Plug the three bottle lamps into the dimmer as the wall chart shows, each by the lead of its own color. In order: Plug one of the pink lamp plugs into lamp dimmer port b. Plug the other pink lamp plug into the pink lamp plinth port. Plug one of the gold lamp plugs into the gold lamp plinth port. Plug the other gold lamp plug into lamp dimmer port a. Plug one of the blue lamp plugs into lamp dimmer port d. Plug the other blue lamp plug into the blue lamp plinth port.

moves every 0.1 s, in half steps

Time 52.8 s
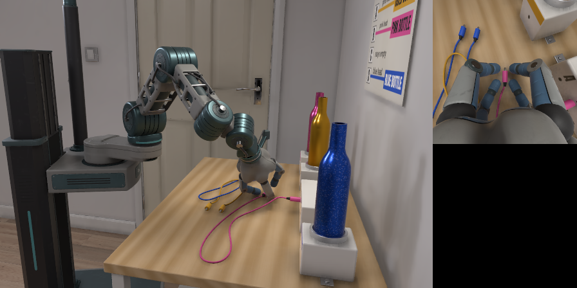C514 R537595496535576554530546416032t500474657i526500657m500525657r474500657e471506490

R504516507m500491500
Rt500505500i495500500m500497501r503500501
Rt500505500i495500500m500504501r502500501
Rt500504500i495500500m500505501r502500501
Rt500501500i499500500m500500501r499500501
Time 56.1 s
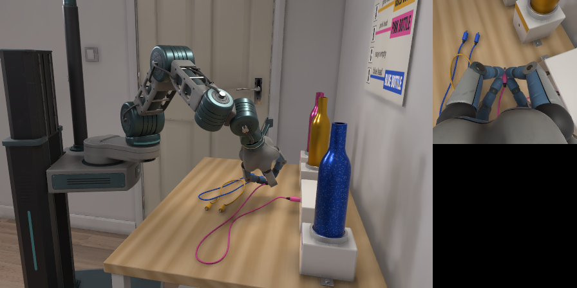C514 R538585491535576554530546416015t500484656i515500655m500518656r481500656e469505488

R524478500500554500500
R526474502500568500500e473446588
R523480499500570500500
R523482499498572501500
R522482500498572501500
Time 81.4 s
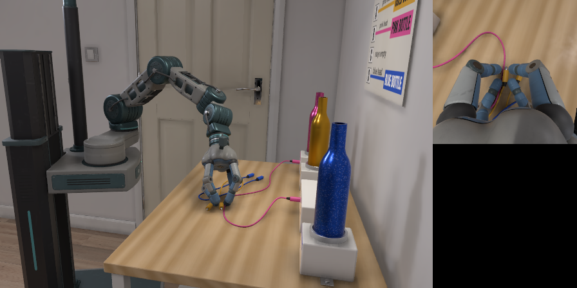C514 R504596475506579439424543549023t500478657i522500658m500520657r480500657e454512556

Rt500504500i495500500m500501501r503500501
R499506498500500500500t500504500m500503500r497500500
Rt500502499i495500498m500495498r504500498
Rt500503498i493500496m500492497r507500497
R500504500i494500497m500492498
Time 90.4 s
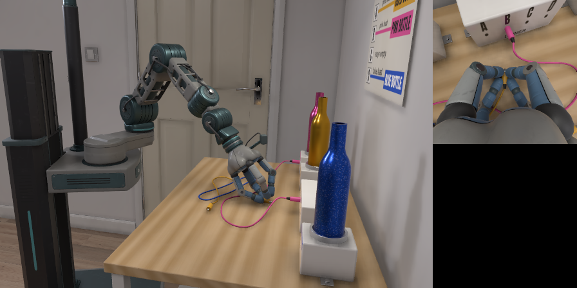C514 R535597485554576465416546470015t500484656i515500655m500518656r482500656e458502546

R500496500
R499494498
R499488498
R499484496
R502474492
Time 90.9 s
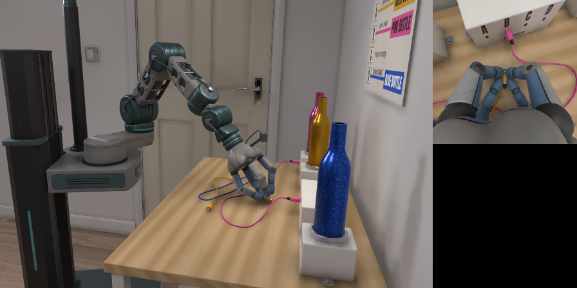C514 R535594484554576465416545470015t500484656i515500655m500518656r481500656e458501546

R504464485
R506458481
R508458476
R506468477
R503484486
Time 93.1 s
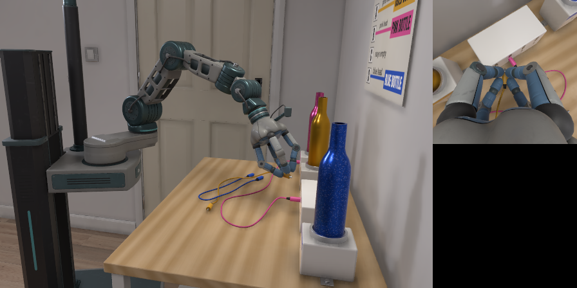C514 R551576484540580456410542496015t500484656i515500655m500518656r481500656e466500551

R577482510506536505500e589550500
R569498506505526504500e581548491
R546514500502516503500e555532489
R523522501e528520495
R507520503500500500500
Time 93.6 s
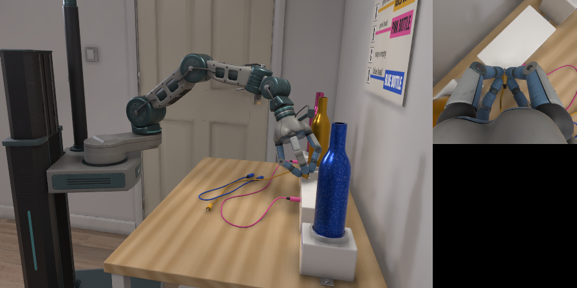C514 R563577485529583452409539513015t500484656i515500655m500518656r481500656e483509550

R501512502
R500508500
R500506500
hold
hold
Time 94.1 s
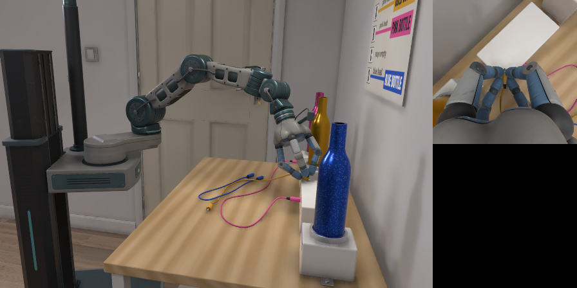C514 R563579485529583453409539512015t500484656i515500655m500518656r481500656e483510550

hold
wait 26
R500502500m500496499r504500499
Rt500498501i502500502m500499500r502500500
R500504500t500496502i505500503m500501501r499500501
R498504501i505500503m500502501r498500501
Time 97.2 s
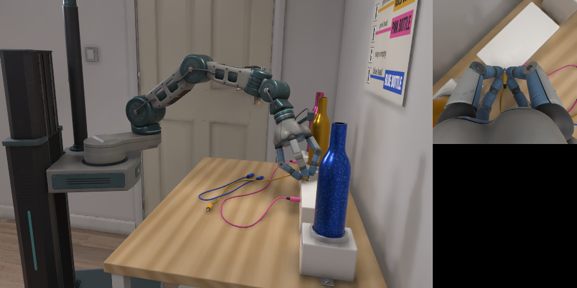C514 R563579485530583453409540512016t500483656i516500656m500519657r481500657e483510550

R498506501t500497501
R498508501m500502501
R499508503i501500500
Rt500505500i496500500
R498504501t500506497i492500496m500492496r507500497
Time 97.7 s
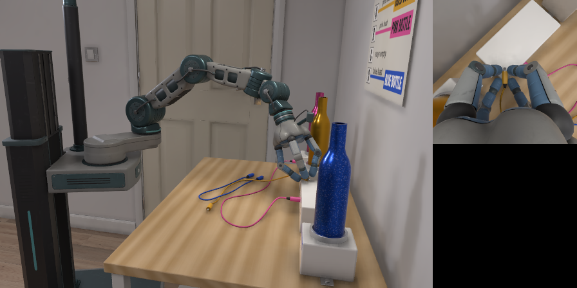C514 R563580485529583453409539513021t500481658i519500658m500521658r479500657e483510550

R498502501t500511494i482500491m500482491r517500492
Rt500515490i476500484m500473484r526500484
Rt500513492i479500486m500472483r528500483
Rt500510494
Rm500474484
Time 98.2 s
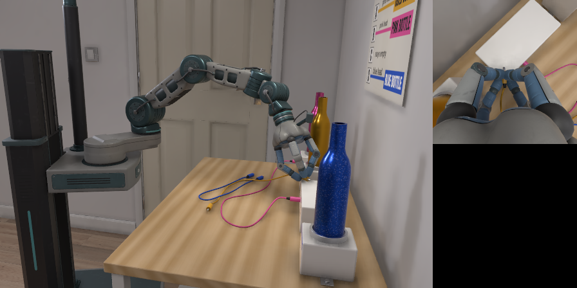C514 R562580485529583453409539512008t500489653i508500652m500517656r482500656e483510550

R502500499i483500489
hold
R500502500
hold
R500498500
R500492500
R498482501
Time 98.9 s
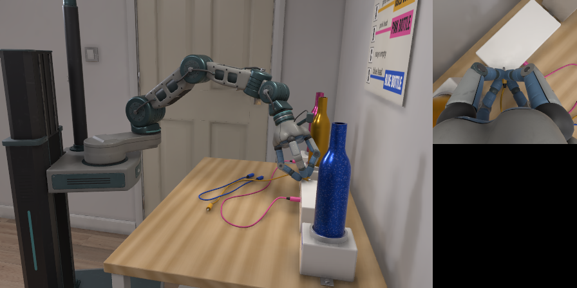C514 R562580485529583453409539512008t500489653i508500652m500517656r481500656e483510550

R495476506500498500500
R481482522499492498500
R467492540499482498500
R459496550496466498500
R458500553496454498500
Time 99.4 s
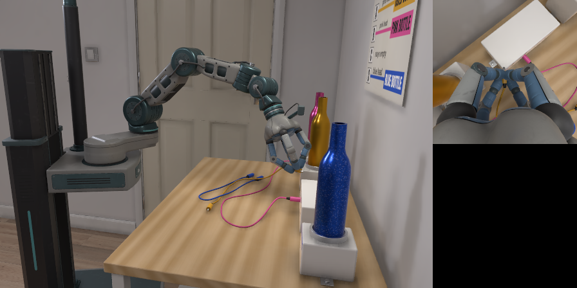C514 R557576493537582456409541499008t500489653i508500652m500517656r481500656e473504555

R464506554498450497500
R473510557498450497500
R486514558498450497500
R497516560499448496500
R506520566499452496500
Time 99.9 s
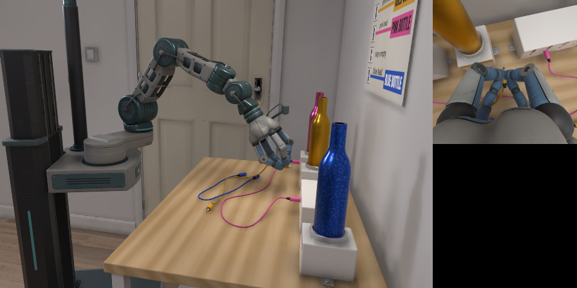C514 R552578506554579472418542462008t500489653i508500652m500517656r481500656e459497558

R513526569499460496500
R514542560501476497500m499474484r527499483
R514552541m499474484r527499483
R517544522m499474484r527499483
R521528503m499474484r527499483
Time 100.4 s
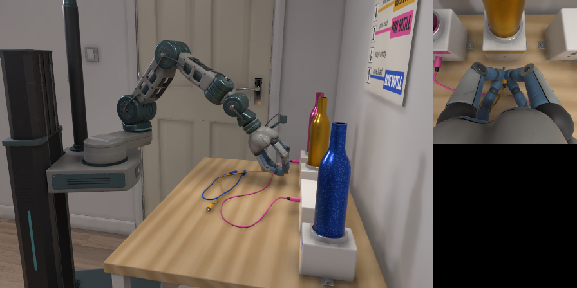C514 R556589521561578486430544444008t500489653i508500652m500517656r481500656e461500558

R515514494m499474484r527499483e512518497
Rm499474484r527499483
Rm499474484r527499483
Rm499474484r527499483
Rm499474484r527499483
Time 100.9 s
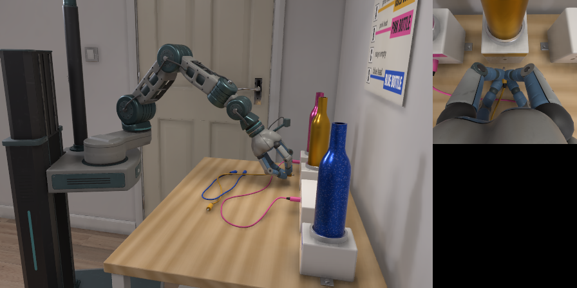C514 R557591521561578486430544444008t500489653i508500652m500517656r481500656e463502557

R503500498m499474484r527499483
R513500494m499474484r527499483
R519500492m499474484r527499483
R517500493m499474484r527499483
R514500495m499474484r527499483
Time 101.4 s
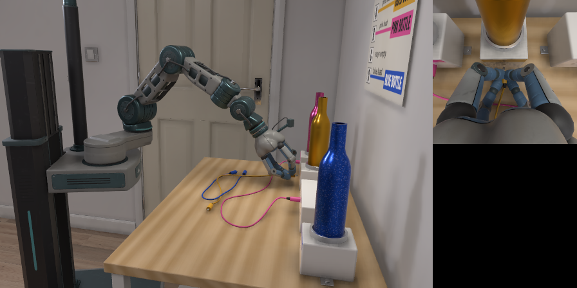C514 R560591520561578485430544444008t500489653i508500652m500517656r481500656e465503556

R511500498m499475484r527499483
R512500499m499475484r527499483
R511498498m499474484r527499483
R512498499m499474484r527499483
R514498500m499475484r527499483
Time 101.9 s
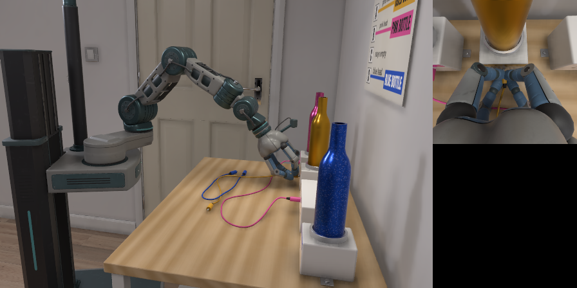C514 R562591519560578486430544444008t500489653i508500652m500517656r481500656e467504556

R517498500499498496500m499475484r527499483
R519498499498498494500m499474484r527499483
R519498499497500492500m499475484r527499483
R518498498498500489500m499475484r527499483
Rm500474484
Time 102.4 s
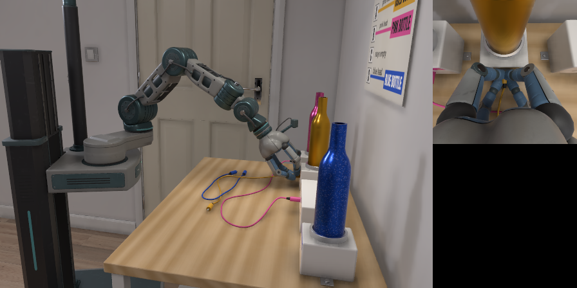C514 R564591519563576485431546444008t500490652i508500652m500517656r481500656e467505555

hold
hold
R507496500
R503496501
R498498501
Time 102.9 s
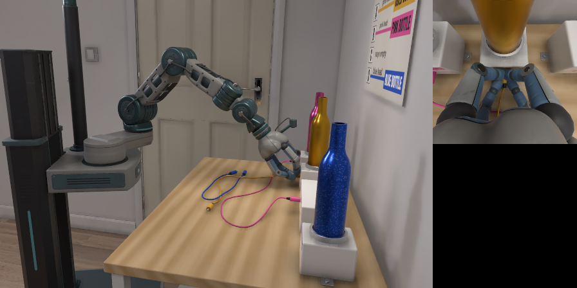C514 R564591519564575485432547443008t500490653i508500652m500517656r482500656e467504555

R494498502
hold
R497498502499500498500
hold
hold
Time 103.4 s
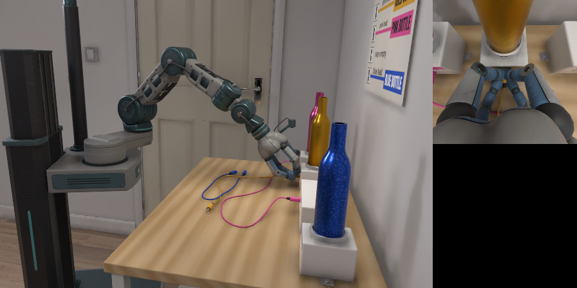C514 R564591519565574484433547443008t500490653i507500652m500517656r482500656e466504556

R498500501t500509495i484500489r527500484
R500500500t500504498i491500494m500482489r519500489
R497500499t500493502i506500501m500497497r505500496
Rt500486504i517500505m500508501r494500500
R494498502t500486504i517500505m500509501r493500501
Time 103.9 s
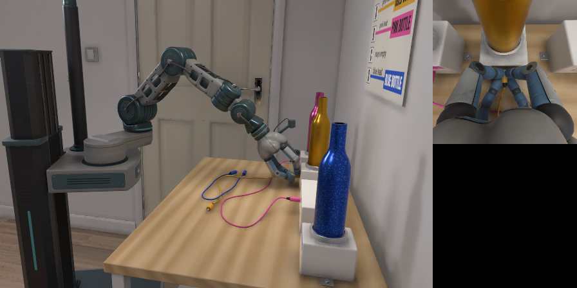C514 R563591519565574485433547443018t500484654i516500654m500521656r478500656e466504556

R494496502t500485505m500509502r493500502
R494492502t500488504i510500503m500504501r496500501
R489488502t500490504i508500503
R482478505t500491503i507500502r501500500
R472474505t500494502i501500500m500499500r501500500
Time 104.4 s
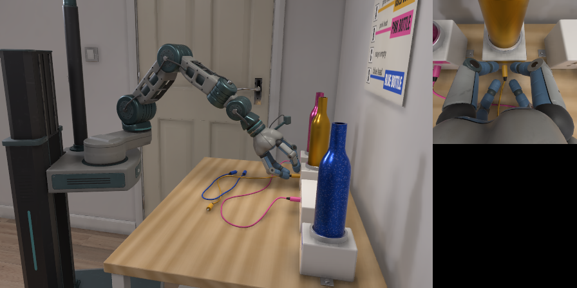C514 R559588520565574485433547443039t500469659i529500658m500527657r474500658e463502557

R455468502501500502500t500501500i498500499
R441464494501504502500t500505499
R425470476501524502500
R417480460501548504500t500503499
R419488451501562504500t500502499
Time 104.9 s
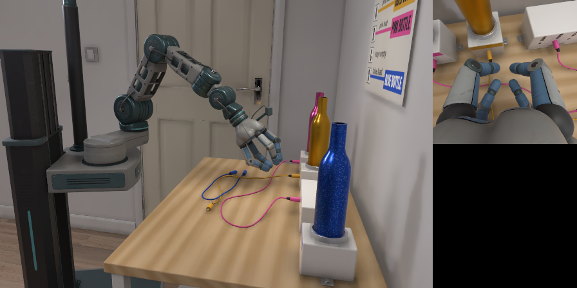C514 R542581514559575471421547460033t500473658i527500657m500526657r474500658e451494562

R427492450502564503500
R431498452502566503500
R434500456502566503500
R434502460501566504500
R434506460501566504500e521514510
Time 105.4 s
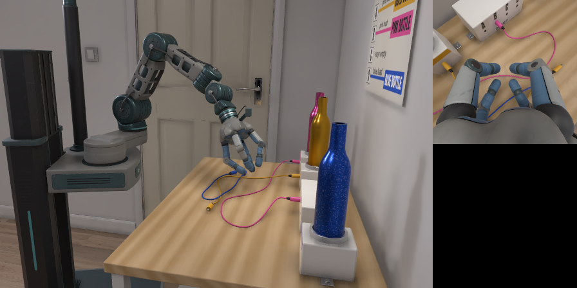C514 R525580503537577448411546505032t500474657i527500657m500526657r474500658e449492568

R431510460502568503500e527518504
R428512462502566503500e529520497
R427510460501562502500
R427512460501558502500
R435512465501546502500e492564491
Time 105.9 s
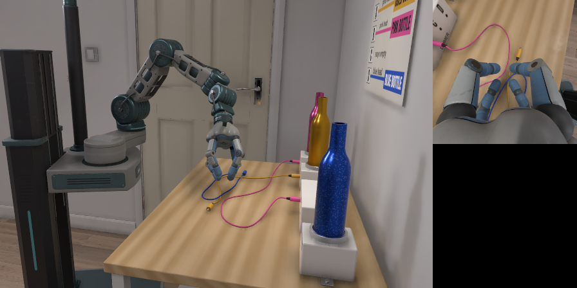C514 R504583491500579439429543556032t500474657i527500657m500526657r474500658e454497567

R443510473500530500500e482560491
R462508483498514501500e486532493
R486504490498506501500e493512497
Re500506500
hold
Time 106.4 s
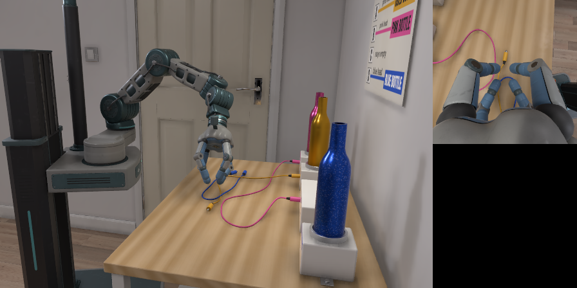C514 R497585488494579439435544562032t500474657i527500657m500526657r474500658e451506565

hold
R499510481
R497520463500502500500
R495530446500504500500
R496532440500504500500
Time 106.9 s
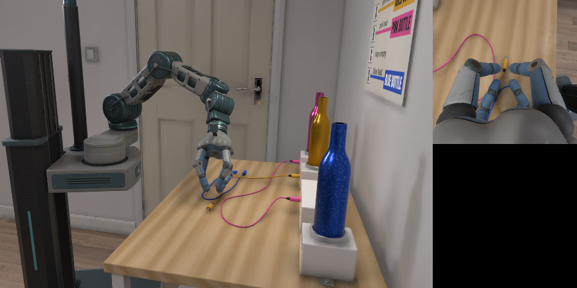C514 R497589480493579439436543563032t500474657i527500657m500526657r474500658e454508561

R493534444
R497534453
R497530471
R498526487t500505500i494500500m500495500r505500500
R498514494i490500500
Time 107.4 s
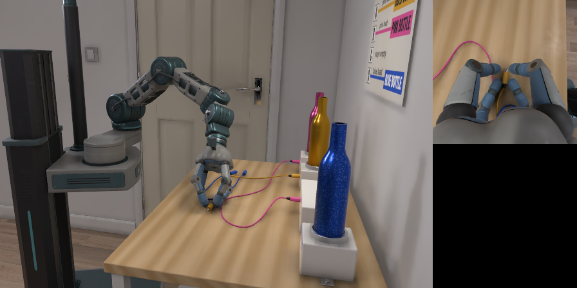C514 R496596472492579439437544564026t500477657i524500657m500522657r479500657e458512554

R499510498500502500500t500505500i495500500m500496500r504500500
Rt500505500i495500500m500502501r503500501
Rt500503500i499500500m500502501r501500501
Rt500502499i495500498m500497499r503500499
R500504500t500502498i494500497m500495498r504500497
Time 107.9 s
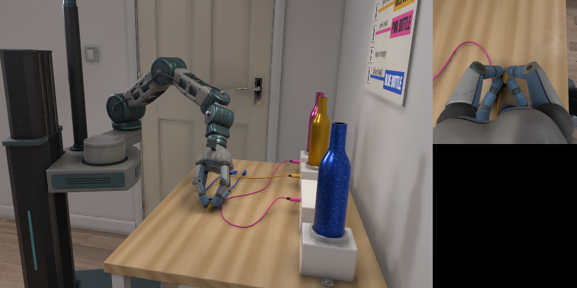C514 R496596471492579439437544564018t500482657i517500657m500519656r482500657e458513554

Rt500503498i493500497m500493498r506500497
R498500501
hold
R500498500i499500500
R500496500
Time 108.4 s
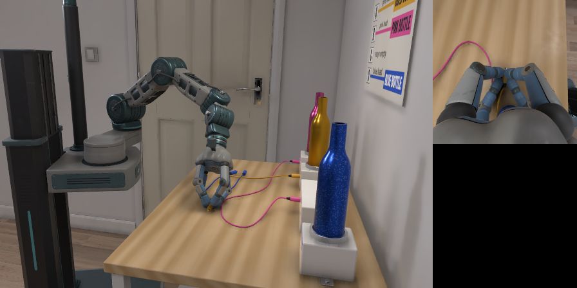C514 R496596471492579439437543564014t500485655i511500654m500518657r482500657e458513554

R500492500r506500498
R502486503
R508478504
R513468505
R518462509
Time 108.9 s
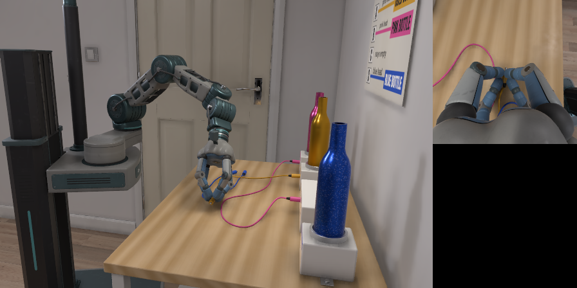C514 R498591473492579439437544564014t500485655i511500655m500518657r482500657e458511555

R526460514
R530462516
R521476510
R507490503
R500498500
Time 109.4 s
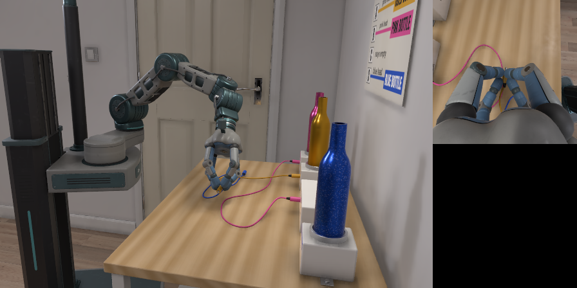C514 R503584475492579439437544564014t500485655i511500655m500518657r482500657e460509557

hold
hold
hold
R521496503500494500500
R543490507500486500500
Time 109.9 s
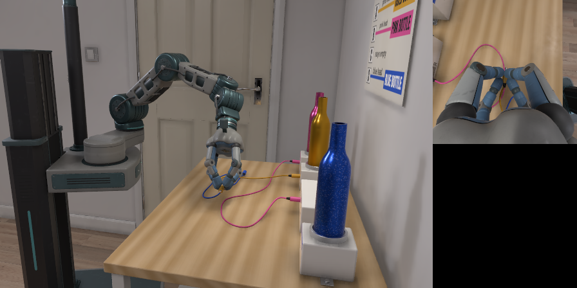C514 R505584475494579439435544562014t500485655i511500655m500518657r482500657e461509558

R564486509502478499500
R578484512503472501500
R595478515503462501500e520510501
R608476516504456499500
R611474517504452499500
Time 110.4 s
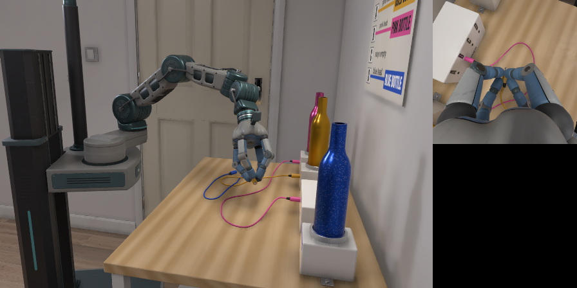C514 R529578479512580442419542541014t500485655i511500655m500518657r482500657e466511558

R612476516506452501500
R613480517506454501500
R609482515504460499500
R598490513504472499500
R583498511502484499500
